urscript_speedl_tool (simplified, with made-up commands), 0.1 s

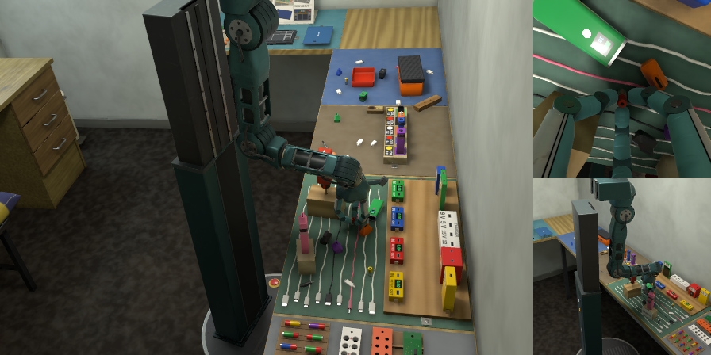R 141 1117 1220, 0 100 0, -36 0 -93, 15, tips 0 -15 153, 15 8 152, -13 8 153. Base. Camera 1148, -6 61 79, 99 10 0

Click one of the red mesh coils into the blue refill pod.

speedl(in_tool([0.000, 0.000, 0.000, 0.00, 0.00, 0.00]), a=5)
rq_move(240)
set_thumb([0.000, 0.023, 0.002])
set_index([0.000, 0.000, 0.000])
set_middle([0.022, -0.016, 0.004])
set_base([0.000, 0.000, 0.00])
